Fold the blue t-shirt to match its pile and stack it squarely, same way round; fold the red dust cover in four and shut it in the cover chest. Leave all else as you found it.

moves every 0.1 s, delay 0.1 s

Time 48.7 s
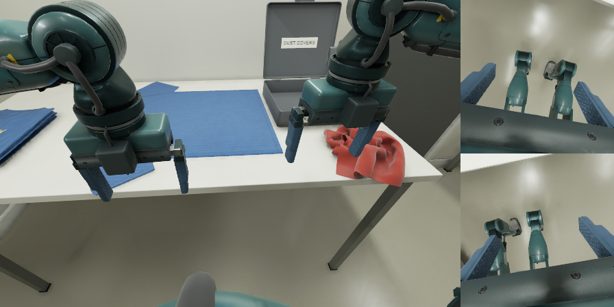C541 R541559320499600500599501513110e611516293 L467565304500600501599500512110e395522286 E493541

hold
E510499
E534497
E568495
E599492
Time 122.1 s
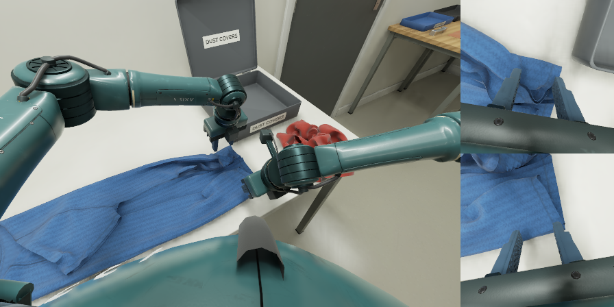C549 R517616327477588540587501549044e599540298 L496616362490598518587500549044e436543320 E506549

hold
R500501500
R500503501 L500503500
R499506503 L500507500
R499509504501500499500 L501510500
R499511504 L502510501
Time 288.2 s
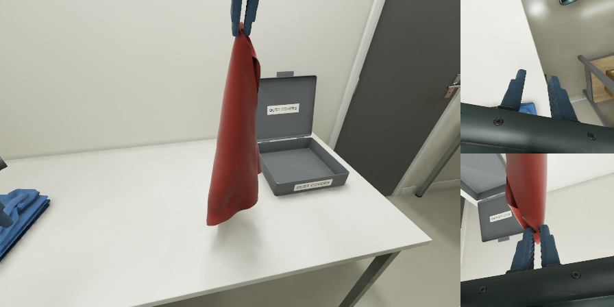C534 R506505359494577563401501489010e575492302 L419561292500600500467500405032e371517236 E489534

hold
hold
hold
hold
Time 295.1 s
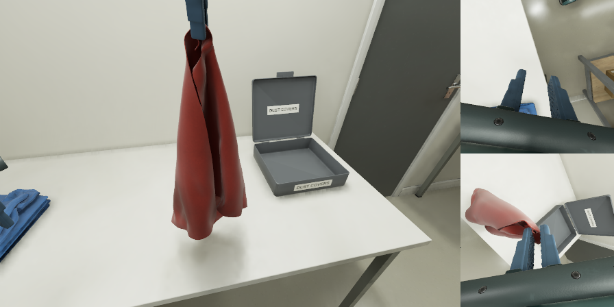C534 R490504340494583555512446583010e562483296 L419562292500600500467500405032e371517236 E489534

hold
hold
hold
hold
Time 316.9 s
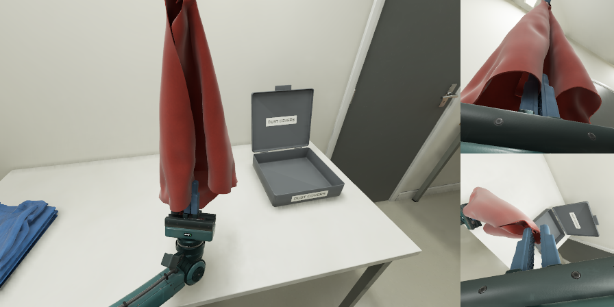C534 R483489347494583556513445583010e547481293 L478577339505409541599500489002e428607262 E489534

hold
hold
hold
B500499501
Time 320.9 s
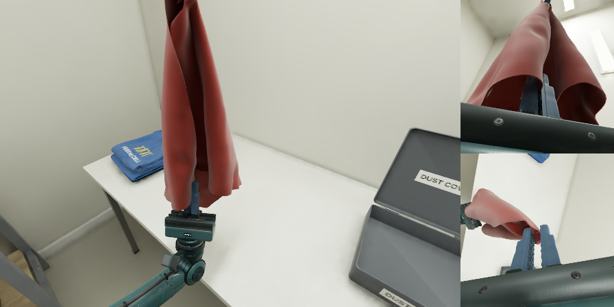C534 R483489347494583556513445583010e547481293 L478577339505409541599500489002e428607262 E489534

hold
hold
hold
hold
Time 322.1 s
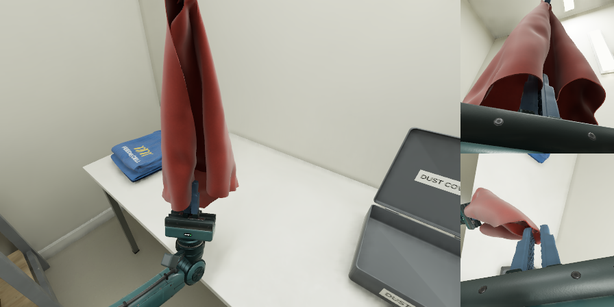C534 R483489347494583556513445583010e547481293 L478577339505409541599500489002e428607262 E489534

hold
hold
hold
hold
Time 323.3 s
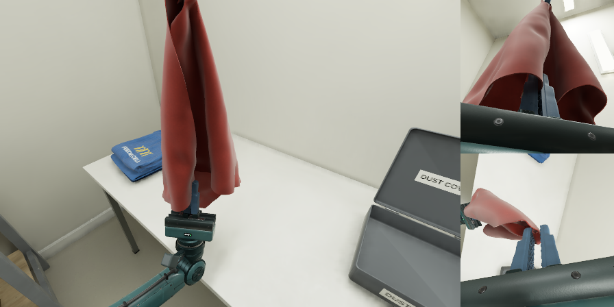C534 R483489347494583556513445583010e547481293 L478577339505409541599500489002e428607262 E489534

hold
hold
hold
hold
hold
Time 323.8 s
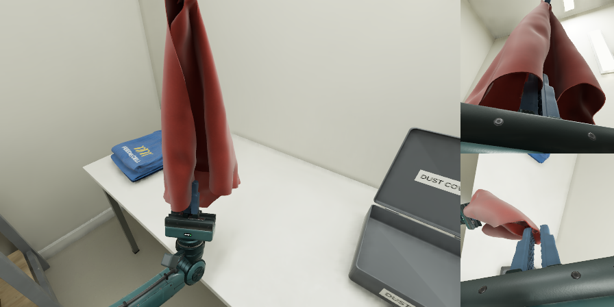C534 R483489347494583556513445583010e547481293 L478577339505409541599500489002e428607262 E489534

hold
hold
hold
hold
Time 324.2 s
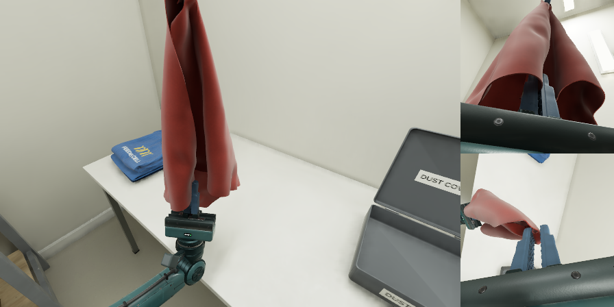C534 R483489347494583556513445583010e547481293 L478577339505409541599500489002e428607262 E489534

hold
hold
hold
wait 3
R504500504500497499500 L500499499499504500500
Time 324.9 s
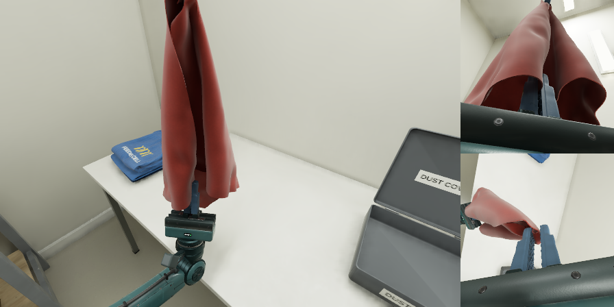C534 R483489347494583556513445583010e547481293 L478577339505409541599500489002e428607262 E489534

R508500508500494497500 L500497499497508500500
R511501511500491496500 L501496499495511500500
R513502513500489495500 L501495497494514500500
R515502515500488494500 L500495497494516500500
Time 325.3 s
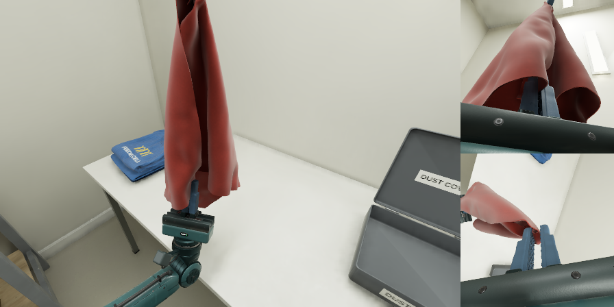C534 R487489350492583555501445583010e550482295 L478575338510411544597499476002e424607261 E489534

R515503516500487493500 L500494498493517500500
R515504516500487493500 L501494498492517500500
R515505515500487494500 L501494497492516499500
R516505514500487494500 L501494497491516499500
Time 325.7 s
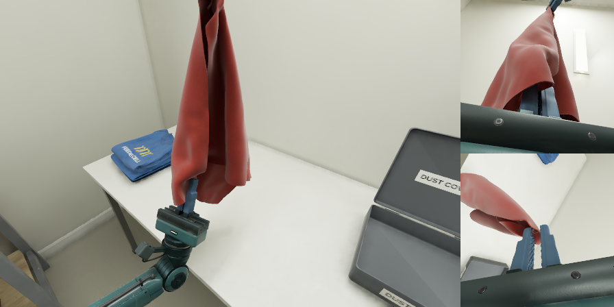C534 R494491357490584553479446581010e555484298 L479573337522416550588495453002e414604259 E489534

R516505514500487493500 L501494497490516499500e478488499
R514506513500487493500 L501494496490515498500
R514507513500487494500 L500494497491515498500
R514507513500487494500 L501495497490515498500
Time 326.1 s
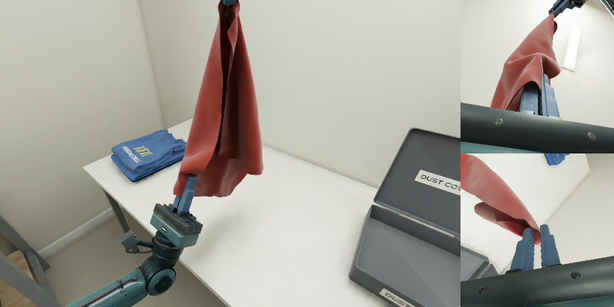C534 R500493363488585551458449575010e559487301 L479570336533423555574485435002e405600258 E489534

R515507513500487494500 L501494497489515498500
R514507512500487494500 L501493497489514498500
R514508511500487493500 L501494497488514498500
R514509511500487493500 L502494496488514498500
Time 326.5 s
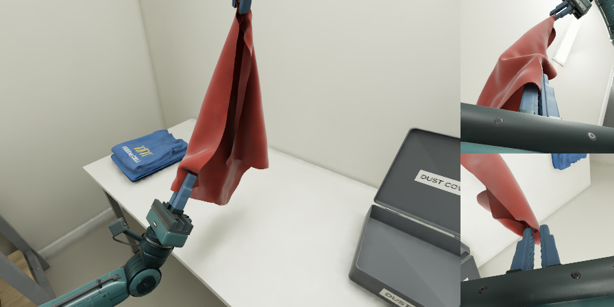C534 R507496369486586549439454564010e563490303 L480567334543431559557471423002e398595257 E489534

R514509511500487494500 L502494496488513497500
R514509510500487494500 L501494497487512497500
R513509509500487494500 L502494497487512497500e486485499
R513509509500487494500 L502494496486512497500e487485500
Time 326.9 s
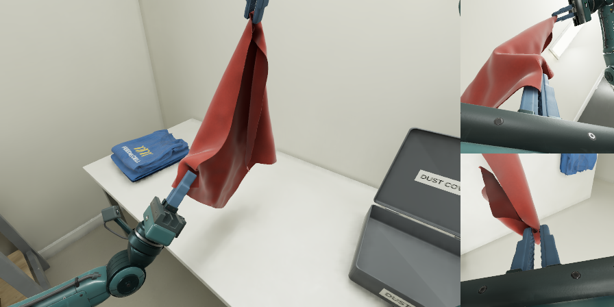C534 R513501374485588546423461550010e567493306 L481565333553441561540453421002e391589256 E489534

R513510509500487494500 L502494496486511497500e487486498
R513511508500487493500 L502494496486511497500
R513511508500487493500 L503493495485511497500
R513511507500487494500 L503493495485510497500
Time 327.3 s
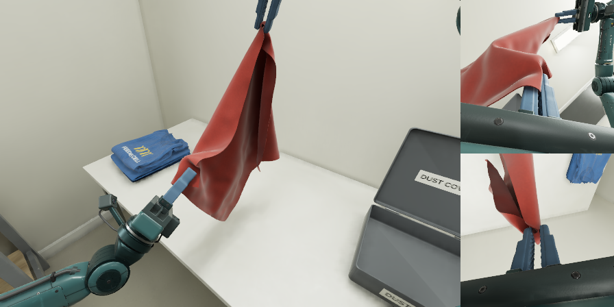C534 R519505377485589543411469533010e569496307 L482562331561452563524435428002e386583255 E489534

R513512507500487494500 L503494496485509497500
R513512507500487494500 L503493496485509497500
R513512507500487494500 L503493495484509497500
R513512506500487493500 L503494495484508497500
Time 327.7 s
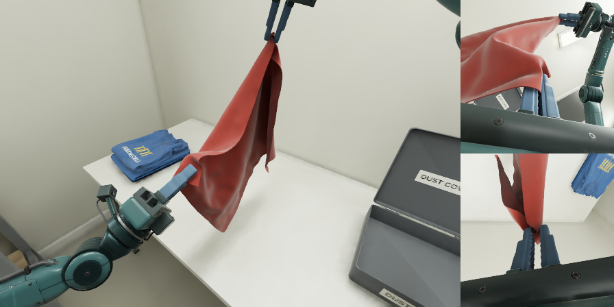C534 R524510381485590540403478514009e573499309 L483559329569464563511419442002e382579254 E489534

R513513505500487493500 L503494495484507497500
R513513505500487494500 L504493495484507497500
R513514504500487494500 L504493495483507497500
R513514504500487494500 L504494495483506497500
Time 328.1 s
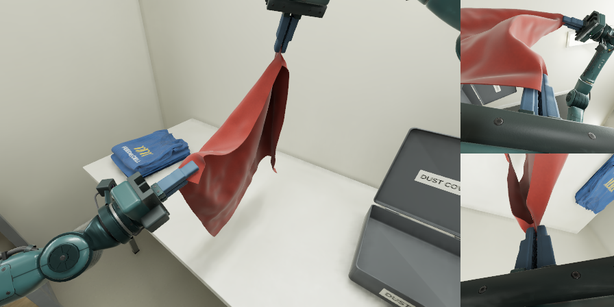C534 R531517383487592537401489492003e577503310 L485556326576478562500406467002e379570255 E489534

R512514504500487494500 L504494495483505497500
R512514503500487494500 L504493494482505497500
R512515502500487493500 L504493494482505497500
R512516502500487493500 L504494494482504498500e496460507
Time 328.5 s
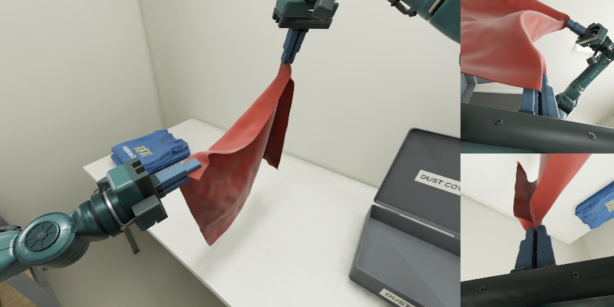C534 R535523384488593535403498474003e579506310 L487553324579489560495401489002e376560257 E489534

R512516502500487494500 L505494495482504498500e498455508
R512516501500487494500 L505493495482503498500
R512516501500487493500 L505493494482502498500e503457504
R511516500500487493500 L505493494482502498500e504454502
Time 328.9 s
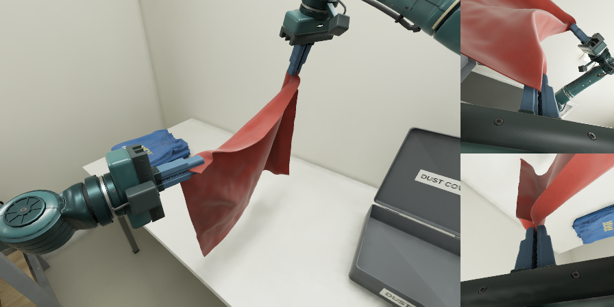C534 R541530385491594533411507455003e583509311 L489550321582503557491402517002e375542260 E489534

R510517499500487494500 L505494494482501498500e507457501
R510518499500487494500 L505493494481501499500e510456499
R510518499500487494500 L505493494481500499500e512455497
R509517498500487494500 L505493494483500499500e513457495
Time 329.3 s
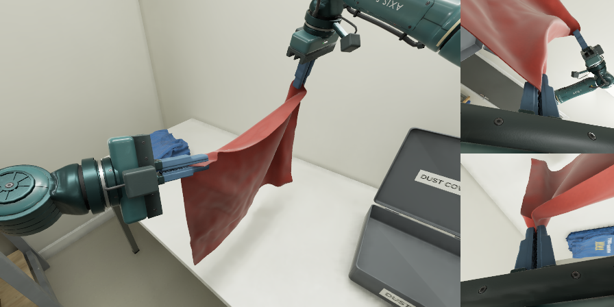C534 R545538385494595532423516439003e588513310 L492548318584516552490411544002e378523260 E489534

R508516498500488494500 L505494495484500499500e513464495
R507513498500490495500 L504495496486499500500
R505510498500493497500 L502496497490499500500
R502506499 L501498498495499500500
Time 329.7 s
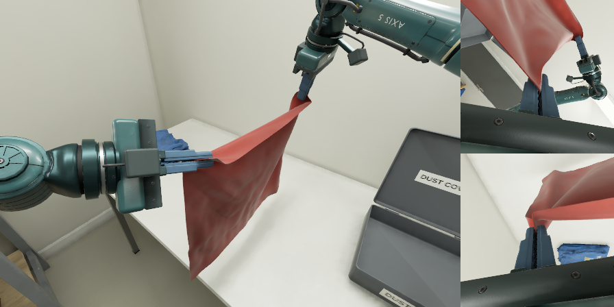C534 R549544384496595531436522427003e592516310 L494546316584527548489423563002e384507258 E489534

R501502500499499499500
R500500500 L500500500499500500500
R500499500500500500500
R500499500
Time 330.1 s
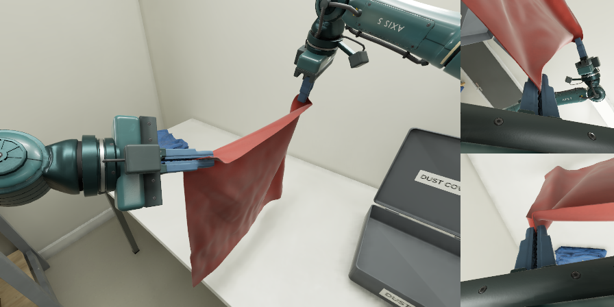C534 R549545384497595530437522425003e592516310 L494545316583528547488425565002e385505258 E489534

hold
hold
hold
hold
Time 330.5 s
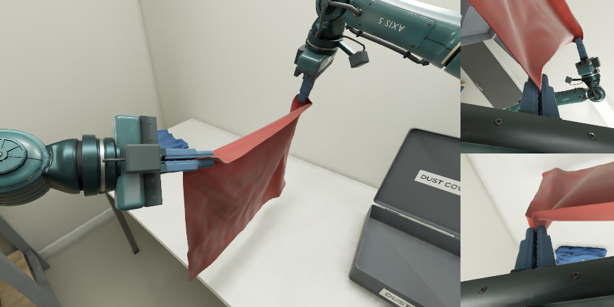C534 R549545384497595531437522425003e592516309 L494545316583528547488425565002e385505258 E489534

hold
hold
hold
hold
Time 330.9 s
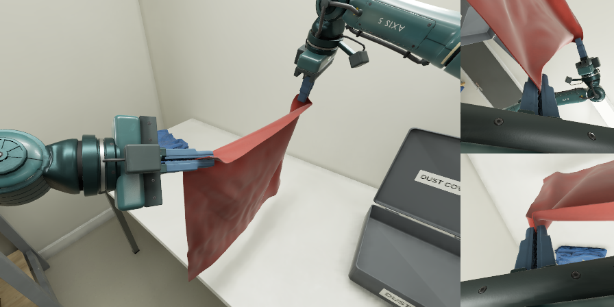C534 R549545384497595531437522425003e592516309 L494545316583528547488425565002e385505258 E489534

hold
hold
hold
hold
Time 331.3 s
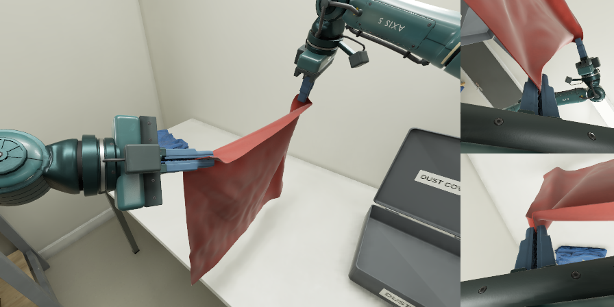C534 R549545384497595531437522425003e592516309 L494545316583528547488425565002e385505258 E489534

hold
hold
hold
hold
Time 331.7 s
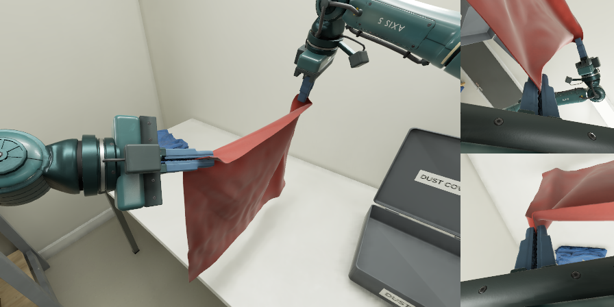C534 R549545384497595531437522425003e592516309 L494545316583528547488425565002e385505258 E489534

hold
hold
hold
hold
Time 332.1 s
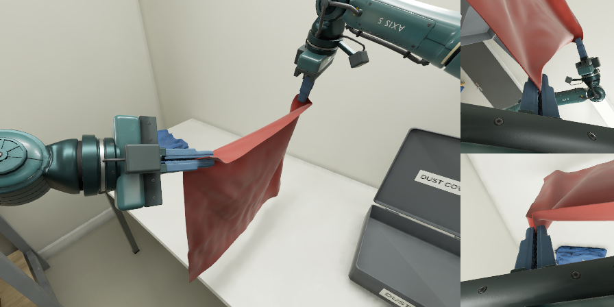C534 R549545384497595531437522425003e592516309 L494545316583528547488425565002e385505258 E489534

hold
hold
hold
hold
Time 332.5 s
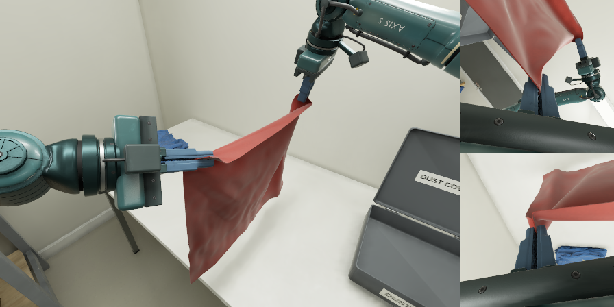C534 R549545384497595531437522425003e592516309 L494545316583528547488425565002e385505258 E489534

hold
hold
hold
hold
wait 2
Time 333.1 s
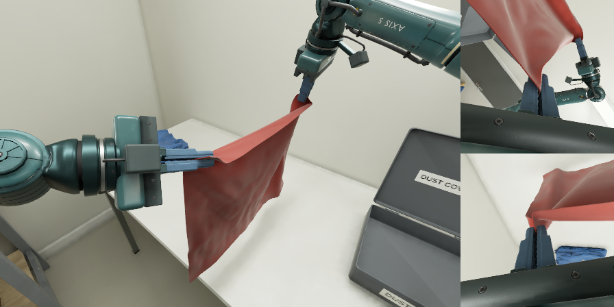C534 R549545384497595531437522425003e592516309 L494545316583528547488425565002e385505258 E489534

hold
hold
hold
hold
hold
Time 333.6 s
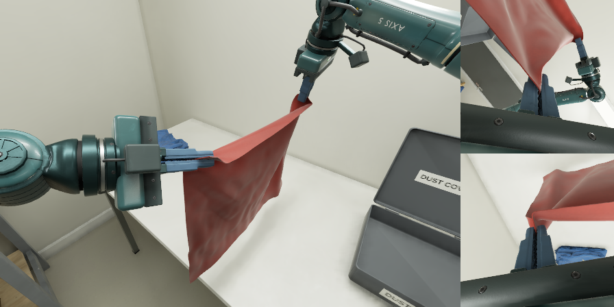C534 R549545384497595531437522425003e592516309 L494545316583528547488425565002e385505258 E489534

hold
hold
hold
hold
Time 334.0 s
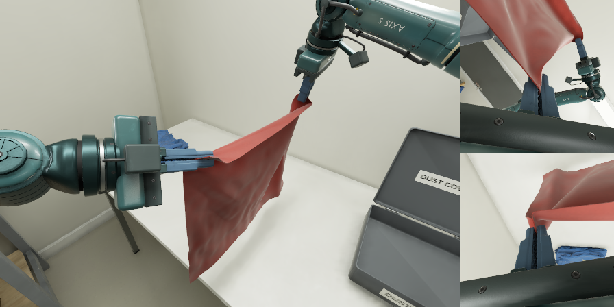C534 R549545384497595531437522425003e592516309 L494545316583528547488425565002e385505258 E489534

R500502500 L500503500
R500504500 L500507499
R499507500 L499511499499500499500e500504504
R499509500 L498513500e500504504
R498511500 L498517500499499500500e500506506
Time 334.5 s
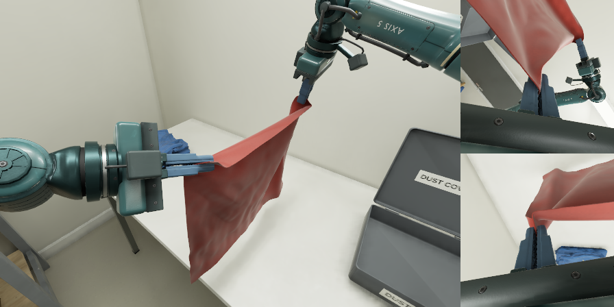C534 R549547384497595531437522425003e593517310 L494548316584528547488425565002e385506259 E489534

R497512500500500501500 L498520500498499500500e500507507
R496513501 L497521501498499500500e500509507
R495514502501499501500 L495520502498499500500e497511505
R493514504 L493518504498500501500
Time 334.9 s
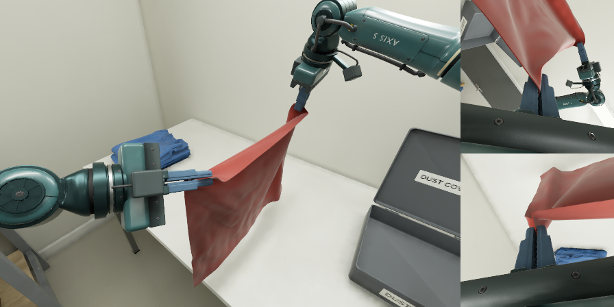C534 R548552384496595530437521426003e594519310 L493556316583528548487427567002e385509262 E489534

R493512505502500501500 L492515505498500501500
R490511508503500501500 L490512507498500502500
R488509509503500501500 L488510509
R486508511504500500500 L486509511499501502500
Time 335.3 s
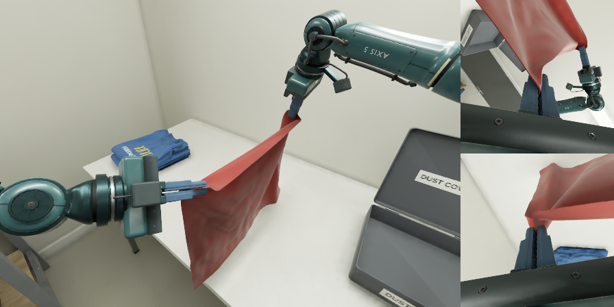C534 R544558387494594533437523426003e593522311 L489563318583531547488428569002e382515262 E489534

R484508513504500500500 L484508512498501502500
R484508513504500501500 L484508512498500502500
R484508513504500501500 L484508513499500502500
R485509512504500501500 L485509512499501502500
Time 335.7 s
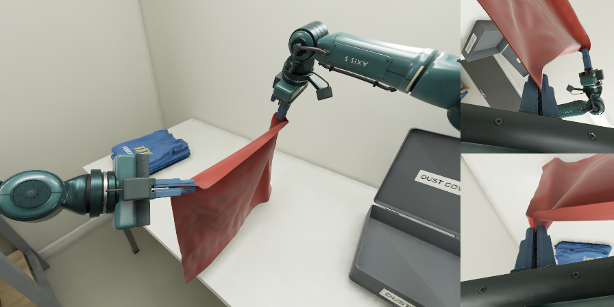C534 R538561392494592538437526427003e588523314 L483566324582534546490429570002e379522260 E489534

R485510512504500501500 L485510511499501502500
R486511511504500500500 L485511511499500502500
R487512511504500500500 L486512511499500502500
R487513511504499501500 L487513510499501502500
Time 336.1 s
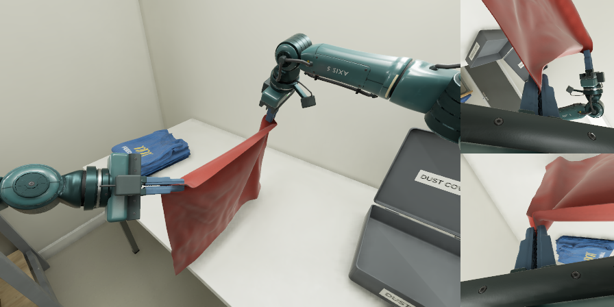C534 R531566397493590543436530429003e583525317 L476571329581537545493430571002e376529259 E489534

R487514510504500501500 L487514510499501502500
R487514510505500501500 L487515510499501502500
R487514510505500501500e491504504 L487515509499501502500
R487515510504500501500 L487515509
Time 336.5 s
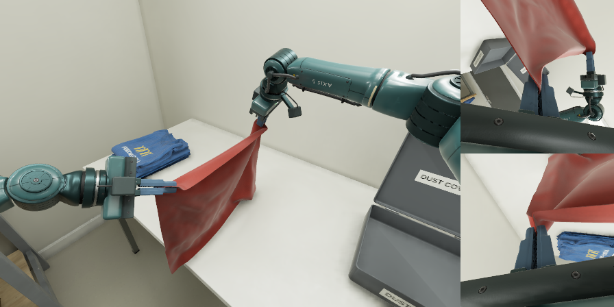C534 R525572402492587549436533431003e579529319 L471577334581540543496431572002e375536258 E489534

R488515510504500501500 L487515510499500502500
R488516510505500500500 L487516510499501502500
R488515510505500500500 L488516509499501502500
R488515509504500501500 L488516509
